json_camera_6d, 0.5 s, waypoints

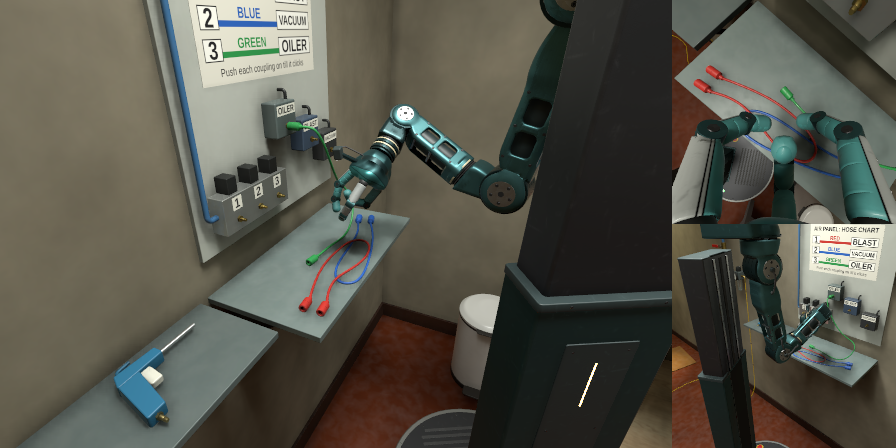R 21 -24 866, -49 79 36, 22 -29 93, 32, tips 0 -26 147, 22 13 152, 18 -11 99. Base. Camera 502, -2 -89 -45
{"arm": {"position": [0.021, -0.024, 0.866], "rotation": [-0.844, -0.536, 0.031, 0.217, -0.287, 0.933], "gripper": 0.032, "thumb": [0.000, -0.026, 0.147], "index": [0.022, 0.013, 0.152], "middle": [0.018, -0.011, 0.099]}, "base": [0.000, 0.000, 0.000]}

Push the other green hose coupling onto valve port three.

{"arm": {"position": [-0.008, 0.049, 0.908], "rotation": [-0.854, -0.401, -0.331, -0.223, -0.291, 0.930], "gripper": 0.032, "thumb": [0.000, -0.026, 0.147], "index": [0.022, 0.013, 0.152], "middle": [0.019, -0.010, 0.099]}, "base": [0.000, 0.000, 0.000]}
